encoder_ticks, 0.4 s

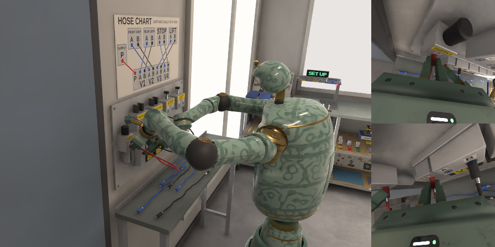R joints 106 -10 -101 68 -136 60 -90, 603 197 208, 62 40 -68, -1 -86 -51, 12. L joints 121 66 -104 106 -112 59 -144, 603 302 278, 65 -26 -71, 0 -94 34, 12. Torso joints 282. Base. Camera -49 1266 773, 38 -87 -32, -91 -41 3
3258,1930,897,2823,497,2730,1021,12,3423,2798,863,3253,778,2720,407,12,282,0,0,2048

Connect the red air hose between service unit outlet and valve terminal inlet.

3257,1930,897,2820,500,2729,1017,24,3424,2798,863,3254,772,2722,408,24,282,-1,0,2049
